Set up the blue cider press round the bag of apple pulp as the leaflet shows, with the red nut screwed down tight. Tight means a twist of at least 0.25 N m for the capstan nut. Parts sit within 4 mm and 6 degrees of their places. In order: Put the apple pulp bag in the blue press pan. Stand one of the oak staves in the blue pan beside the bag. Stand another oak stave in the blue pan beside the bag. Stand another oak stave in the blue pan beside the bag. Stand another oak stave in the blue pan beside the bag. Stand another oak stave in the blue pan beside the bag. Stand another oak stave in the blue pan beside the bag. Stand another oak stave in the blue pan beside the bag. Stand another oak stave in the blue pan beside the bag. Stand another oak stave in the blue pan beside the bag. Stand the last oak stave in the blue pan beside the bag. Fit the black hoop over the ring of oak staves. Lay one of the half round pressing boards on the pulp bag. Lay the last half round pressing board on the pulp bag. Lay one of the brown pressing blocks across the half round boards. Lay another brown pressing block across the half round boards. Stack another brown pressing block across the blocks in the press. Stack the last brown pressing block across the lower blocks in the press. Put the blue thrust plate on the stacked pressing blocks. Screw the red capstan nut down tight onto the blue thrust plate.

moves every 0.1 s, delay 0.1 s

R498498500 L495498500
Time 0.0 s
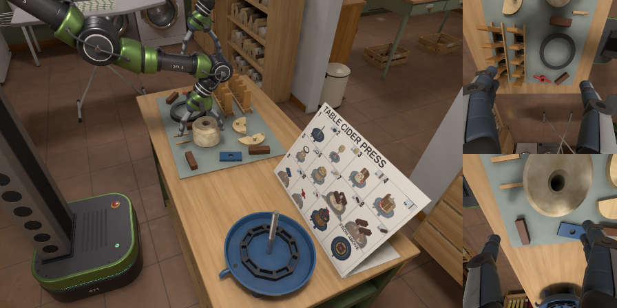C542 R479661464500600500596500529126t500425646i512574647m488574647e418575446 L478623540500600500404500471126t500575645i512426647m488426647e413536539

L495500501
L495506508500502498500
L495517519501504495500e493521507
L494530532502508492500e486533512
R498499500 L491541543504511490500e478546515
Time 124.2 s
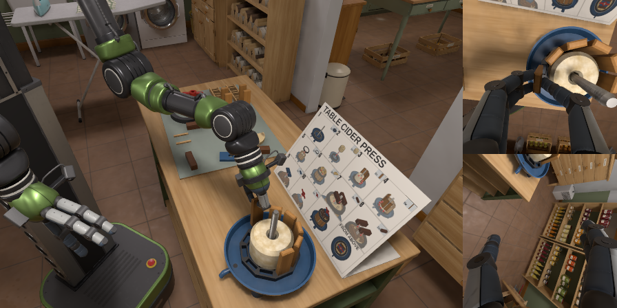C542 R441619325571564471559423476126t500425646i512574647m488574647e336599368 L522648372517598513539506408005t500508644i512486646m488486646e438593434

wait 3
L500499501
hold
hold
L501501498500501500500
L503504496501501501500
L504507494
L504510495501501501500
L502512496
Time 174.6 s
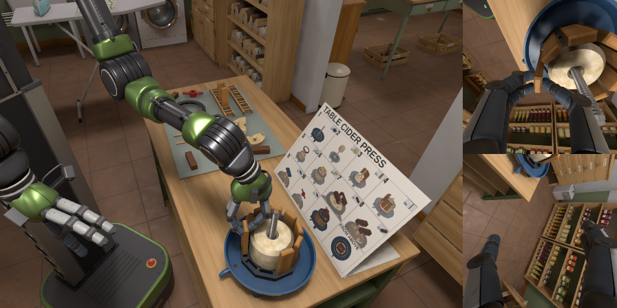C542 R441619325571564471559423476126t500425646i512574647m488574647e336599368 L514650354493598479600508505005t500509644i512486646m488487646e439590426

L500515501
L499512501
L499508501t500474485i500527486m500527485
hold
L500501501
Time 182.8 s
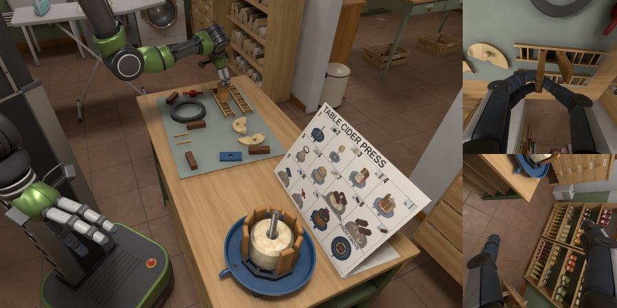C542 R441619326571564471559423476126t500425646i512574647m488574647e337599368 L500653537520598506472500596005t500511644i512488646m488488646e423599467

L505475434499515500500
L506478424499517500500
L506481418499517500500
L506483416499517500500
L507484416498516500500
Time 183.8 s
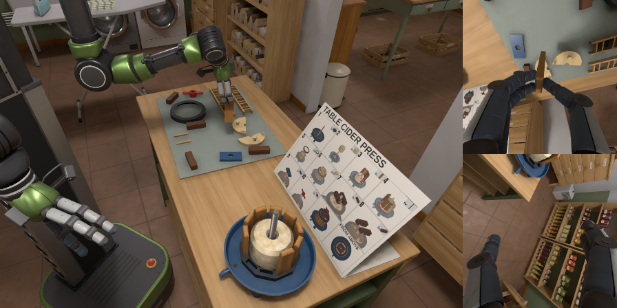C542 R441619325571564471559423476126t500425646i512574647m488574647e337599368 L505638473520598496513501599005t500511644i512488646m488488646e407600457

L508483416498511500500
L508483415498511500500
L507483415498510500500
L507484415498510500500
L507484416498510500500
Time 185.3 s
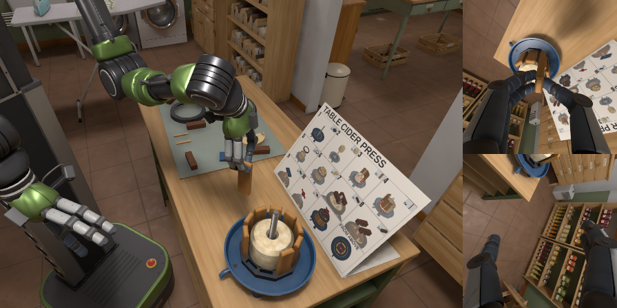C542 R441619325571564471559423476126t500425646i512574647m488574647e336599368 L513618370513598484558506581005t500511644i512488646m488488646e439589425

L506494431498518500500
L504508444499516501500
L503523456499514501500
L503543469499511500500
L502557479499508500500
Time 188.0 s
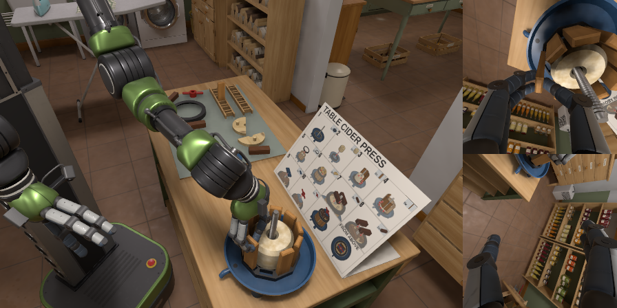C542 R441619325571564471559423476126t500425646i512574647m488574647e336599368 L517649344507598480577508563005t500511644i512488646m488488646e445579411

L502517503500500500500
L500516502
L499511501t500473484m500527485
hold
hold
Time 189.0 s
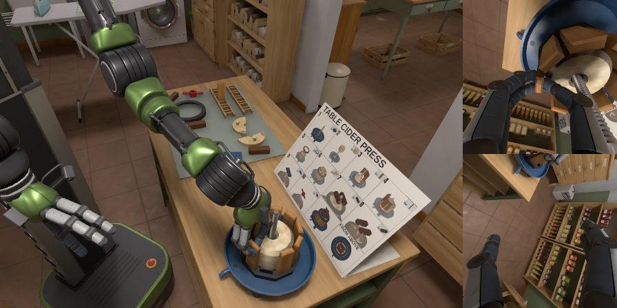C542 R441619325571564471559423476126t500425646i512574647m488574647e336599368 L518655345508598480577507563006t500511644i512488647m488488646e447578410

L497500499505499494500t500503500i500497500m500497500
L496498499507499492500t500504500i500496500m500496500
L496488499t500513501i500488500m500488500
L497478500i500490500m500490500
L498471505
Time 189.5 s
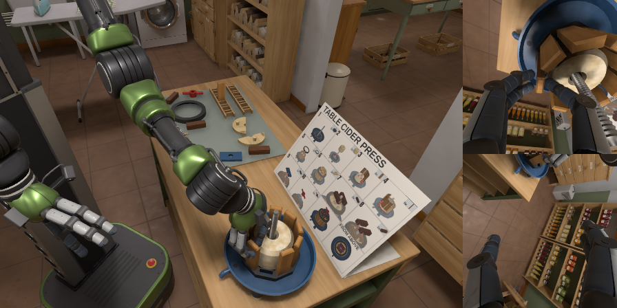C542 R441619325571564471559423476126t500425646i512574647m488574647e336599368 L517654344516598487577496564024t500521645i512480647m488480647e444578408

L499471512
L500477526
L501484540
L501494558500500501500
L501500571499500502500
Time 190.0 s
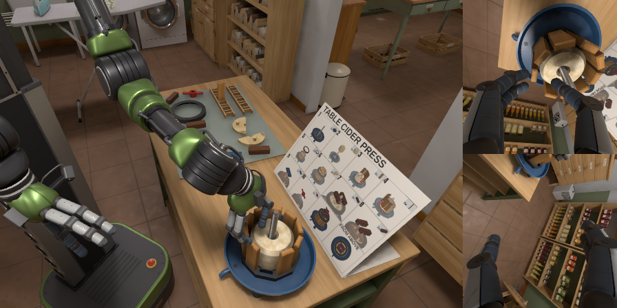C542 R441619325571564471559423476126t500425646i512574647m488574647e336599368 L517644352516598487577496564034t500527645i512475647m488475647e440586418

L501504579
L501505581498501502500
L500506582
L500506582498500502500
L500506582499500502500
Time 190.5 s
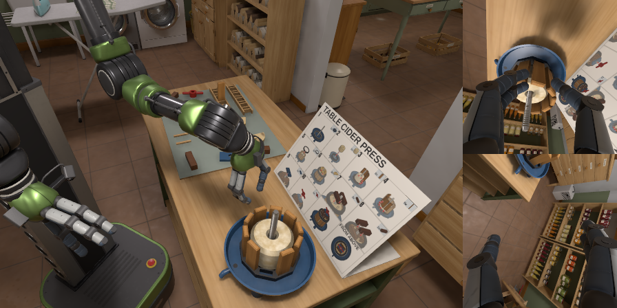C542 R441619325571564471559423476126t500425646i512574647m488574647e336599368 L518646384513598485578499563034t500527645i512475647m488475647e430596439

L501506581498500502500
L501506581498500502500
L501506581498500502500
L501506581498500502500
L501507580499500502500
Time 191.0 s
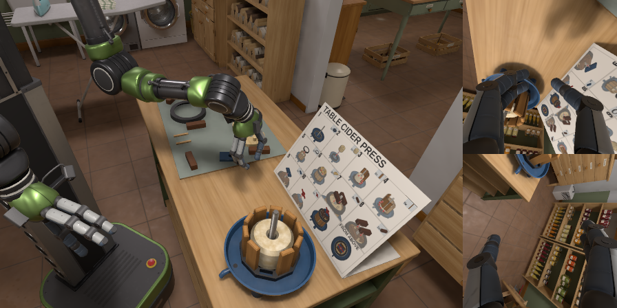C542 R441619325571564471559423476126t500425646i512574647m488574647e336599368 L520648417510598482578504563034t500527645i512475647m488475647e421599452

L501510572499500502500
L500514561499500502500
L500518543
L499520527
L499515513
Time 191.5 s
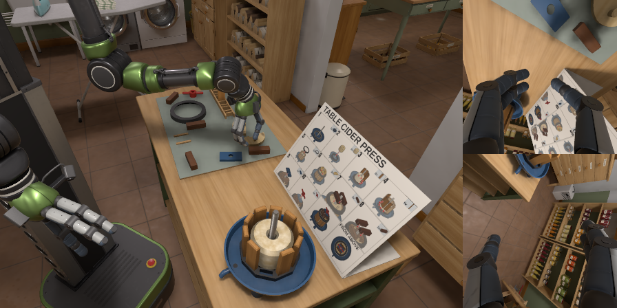C542 R441619325571564471559423476126t500425646i512574647m488574647e337599368 L521653441507598480577508563034t500527645i512475647m488475647e418600456

hold
hold
hold
hold
hold
hold
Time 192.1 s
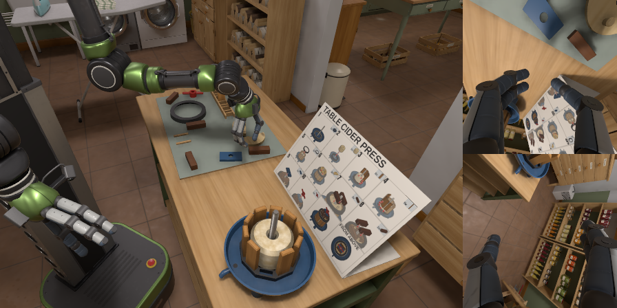C542 R441619325571564471559423476126t500425646i512574647m488574647e336599368 L521657445507598480577507563034t500527645i512475647m488475647e418600456

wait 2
B503497505
B511489518
L499499499 B522479537
B531470553
B537464562
B538463563
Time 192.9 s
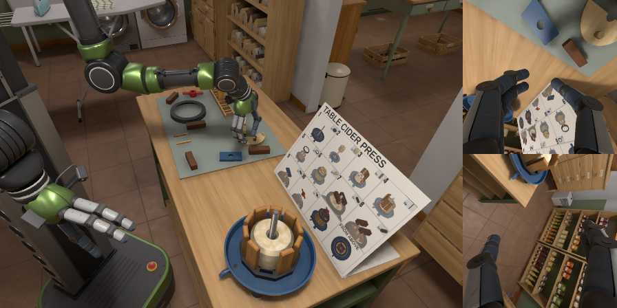C542 R454618323574564479561423483126t500425646i512574647m488574647e348599350 L520657451509598481570508571034t500527645i512475647m488475647e417600448

B534468556
B525477542
B513488522
hold
hold
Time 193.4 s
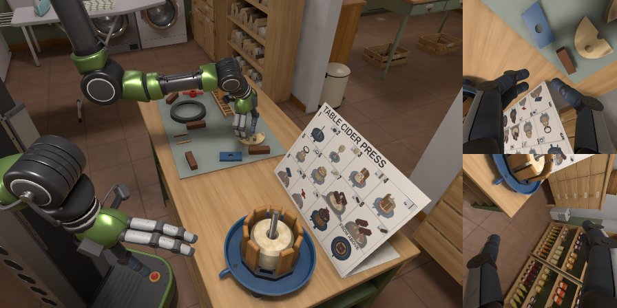C542 R475620318576564491564423491126t500425646i512574647m488574647e361599334 L521657454511598483559507581034t500527645i512475647m488475647e417600440

hold
hold
hold
hold
hold
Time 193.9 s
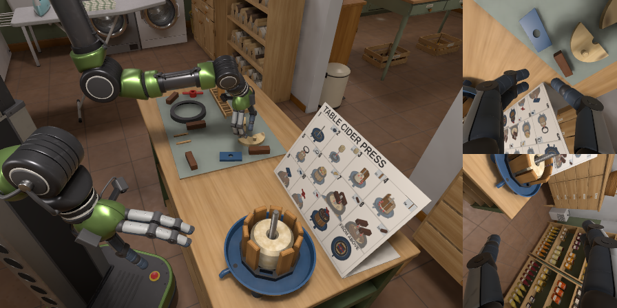C542 R473619320576564490563423492126t500425646i512574647m488574647e362599335 L520657456512598482559507581034t500527645i512475647m488475647e417600440

hold
hold
hold
hold
L500500499
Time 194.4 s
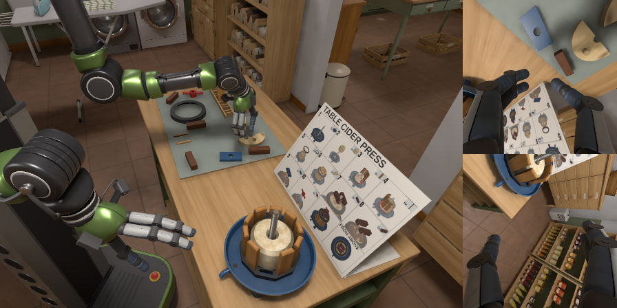C542 R473619320576564490563423492126t500425646i512574647m488574647e361599335 L520657456512598482559507581034t500527645i512475647m488475647e417600440

L500499499
L498493503500499500500
L496485509500498500500
L492481523501494500500
L488482538502489501500
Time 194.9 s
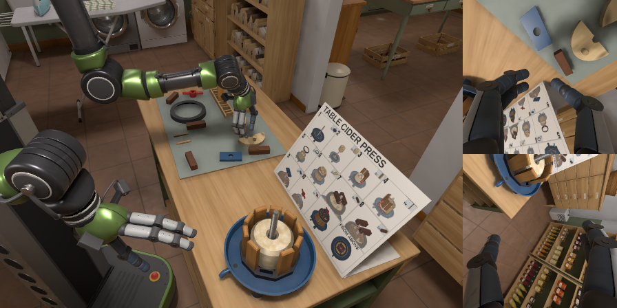C542 R474619320576564490563423492126t500425646i512574647m488574647e361599335 L520654457512598483558507581034t500527645i512475647m488475647e417600440

L484487555503484502500
L482492567504480503500
L480495575505478503500
L479497578505478504500
L478497580504477504500
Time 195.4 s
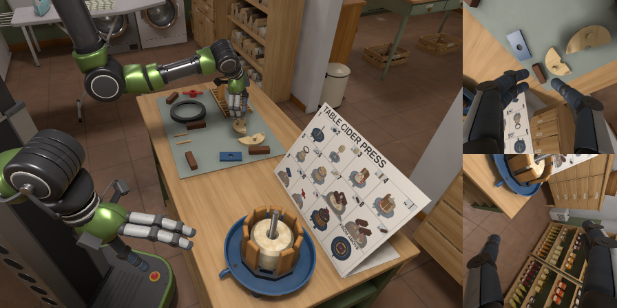C542 R474619320576564490563423492126t500425646i512574647m488574647e362599335 L514650481512599490536505593034t500527645i512475647m488475647e419600443

L478498580504477505500
L478498580504477505500
L479498580503477506500
L479497580502477506500
L479497580502477506500
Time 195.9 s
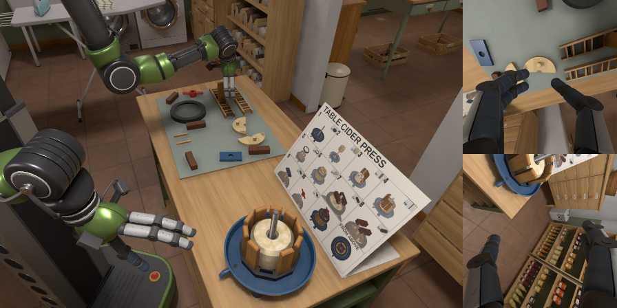C542 R473619320576564490563423492126t500425646i512574647m488574647e362599335 L507650511509600497508502600034t500527645i512475647m488475647e426598450

L479498579502478505500
L480499576501479505500
L482503566501482504500
L485508553501485503500
L489515535501490502500
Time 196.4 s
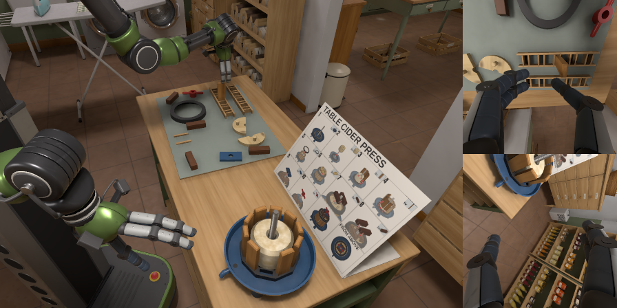C542 R474619320576564490563423492126t500425646i512574647m488574647e362599335 L499650545501600499476501597034t500527645i512475647m488475647e440589470

L493520520
L497518508
L498511502
hold
hold
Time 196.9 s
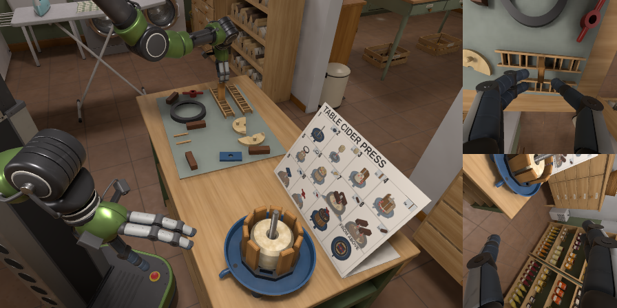C542 R474619320576564490563423492126t500425646i512574647m488574647e362599335 L497657552500600500469500595034t500527645i512475647m488475647e443586474

hold
hold
hold
L498505500500498500500t500495500i500505500m500505500
L498511501500497500500
L498515501500497500500t500495500i500505500m500505500
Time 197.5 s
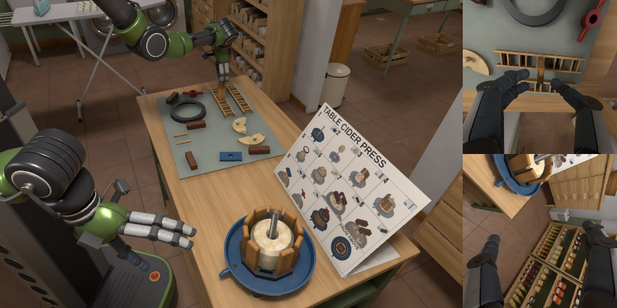C542 R474619320576564490563423492126t500425646i512574647m488574647e362599335 L497659552500600500468500595028t500523645i512478647m488478647e443586475

L498515500t500495500i500505500m500505500
L498512499t500495500i500505500m500505500
L498508499t500495500i500505500m500505500
Lt500495500i500505500m500505500
Lt500495500i500505500m500505500
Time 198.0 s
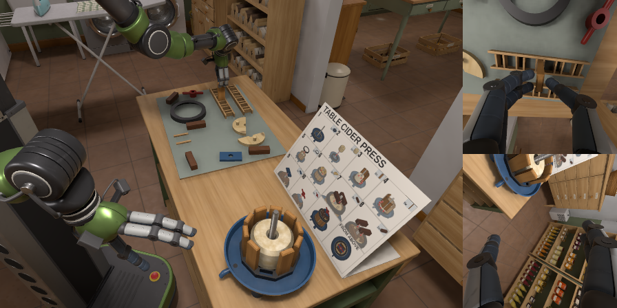C542 R474619320576564490563423492126t500425646i512574647m488574647e362599335 L496664552500600500466500594015t500516645i512485647m488485647e444585476

Lt500495500i500505500m500505500
Lt500495500i500505500m500505500
Lt500499499i500501499m500501499
Lt500487494i500510496m500510496
Lt500475485i500519490m500519490
Lt500468479i500526486m500526486
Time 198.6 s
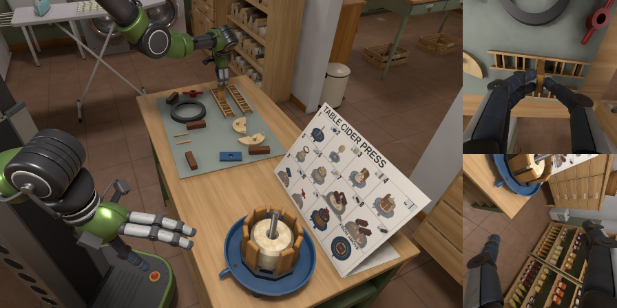C542 R474619320576564490563423492126t500425646i512574647m488574647e362599335 L496664552500600500466500594007t500512645i512488647m488488646e444585476

L499493500t500470481
L499482500t500471482
L501473497500499499500
L504468493499498497500
L512468482497495493500
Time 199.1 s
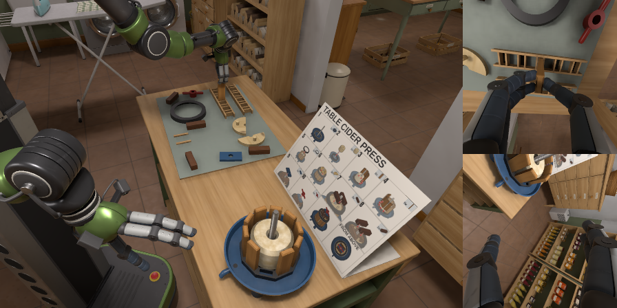C542 R474619320576564490563423492126t500425646i512574647m488574647e362599335 L497658552500600500466500594005t500511644i512488646m488488646e443585475

L523468468493492487500
L533469454491488482500
L540471444489486478500
L544472438488484476500
L545474435488483475500
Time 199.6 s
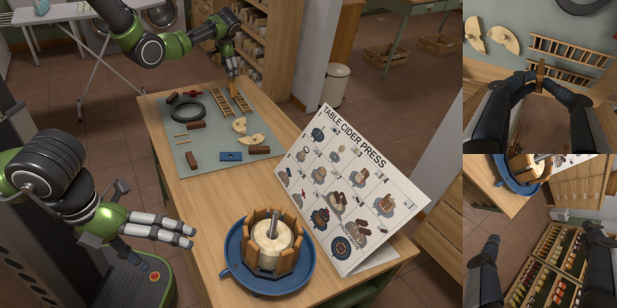C542 R474619320576564490563423492126t500425646i512574647m488574647e362599335 L510645534525596490454521586005t500511644i512488646m488488646e440590467

L545474433488482475500
L544475432488482475500
L542474431488481475500
L540474429488480475500
L538473428487480476500
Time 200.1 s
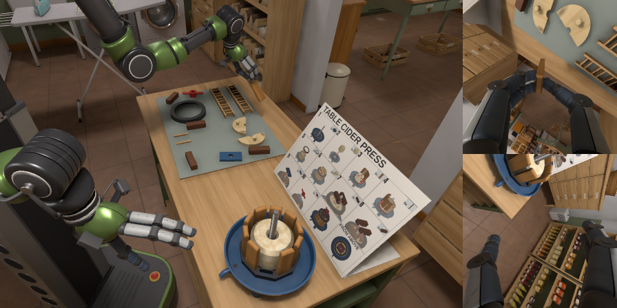C542 R474619320576564490563423492126t500425646i512574647m488574647e362599335 L529635507559580487446551567005t500511644i512488646m488488646e434595456

L535472427486479477500
L532471426486479478500
L529471424485478480500t500472483
L526471423484477482500
L523470422483476484500
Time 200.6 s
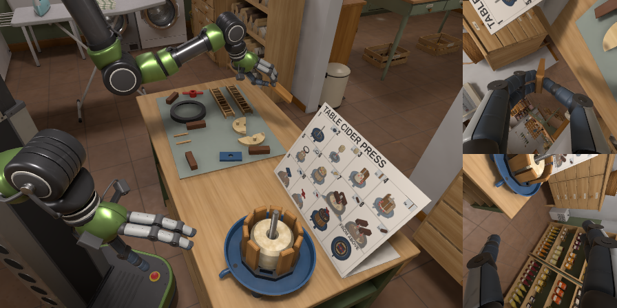C542 R474619320576564490563423492126t500425646i512574647m488574647e362599335 L543623477582557496448577538005t500511644i512488646m488488646e426598445

L519471421482475486500
L516472420480475489500
L513473419479474492500
L510474418477474495500
L507477416477473498500
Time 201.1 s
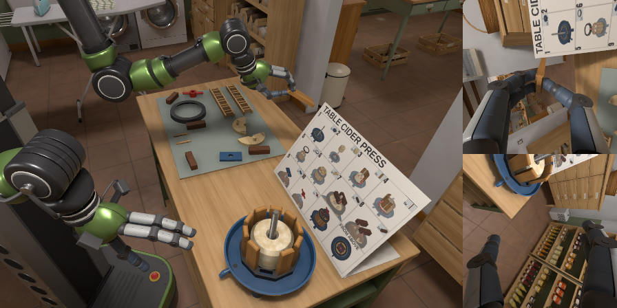C542 R473619320576564490563423492126t500425646i512574647m488574647e362599335 L549611444588546514454589497005t500511644i512488646m488488646e427598438

L504480415476474500500
L500482415475474503500
L497485415475475507500
L494486415475475510500
L491488415476476513500
